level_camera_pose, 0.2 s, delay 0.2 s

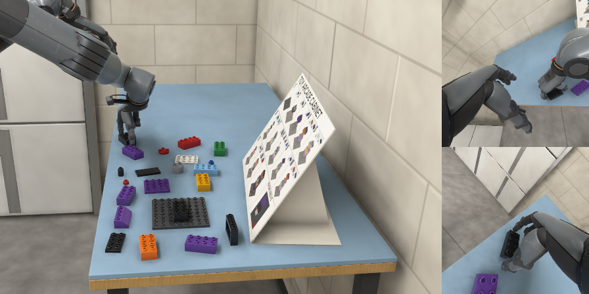R -269 594 1477, 0 100 0, -41 0 91, 50, tips 17 1 124, 28 91 125, 6 44 75, -13 40 67. L -360 368 1513, 0 100 0, -79 0 -61, 96, tips 17 13 122, 29 -106 123, 6 -107 125, -18 -107 121. Base. Camera 617, 1 39 92, 100 -2 0
R433649619500600500459500591050t500500500i500500500m500500500r500500500 L410592628500600500421500439096t500500500i500500500m500500500r500500500 B500500500

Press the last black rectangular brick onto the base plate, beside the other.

R433649619500600500459500591040t500506500i500492500m500500499
